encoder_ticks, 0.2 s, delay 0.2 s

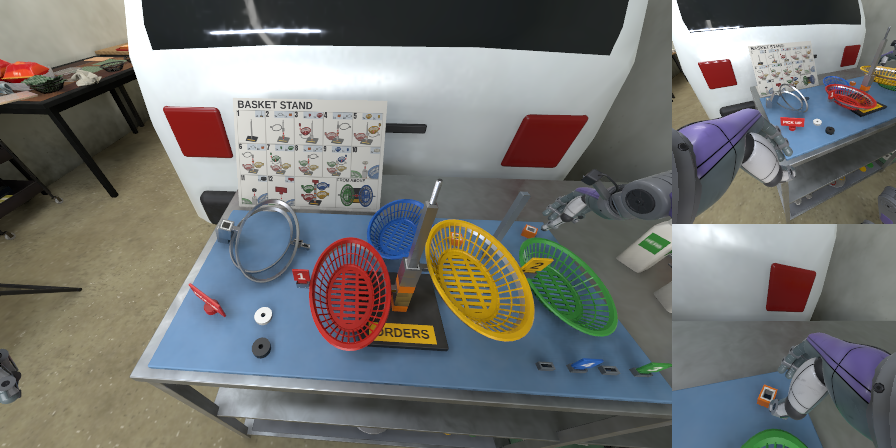R joints 104 84 -96 73 75 -30 59, 524 -613 856, 27 21 -94, 63 -77 1, 41, tips 15 19 124, 23 75 126, 7 74 125, -10 40 66. L joints 104 116 -89 124 131 -48 -22, 309 333 947, -17 -47 -87, -94 34 0, 15, tips 15 -32 125, 24 -61 125, 7 -62 125, -10 -40 66. Torso joints 389. Base. Head -11 44. Camera 181 -16 1272, 71 -14 -69, -19 -98 0
3236,2999,958,2875,2904,1705,2722,41,15,19,124,23,75,126,7,74,125,-10,40,66,3233,3365,1039,3462,3539,1499,1796,15,15,-32,125,24,-61,125,7,-62,125,-10,-40,66,389,0,0,2048,1921,2544

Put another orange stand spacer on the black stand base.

3230,2994,956,2871,2901,1710,2729,41,15,19,124,23,75,126,7,74,125,-10,40,65,3233,3365,1039,3462,3539,1499,1797,15,15,-31,125,24,-61,126,7,-61,126,-10,-40,66,389,0,0,2048,1920,2544
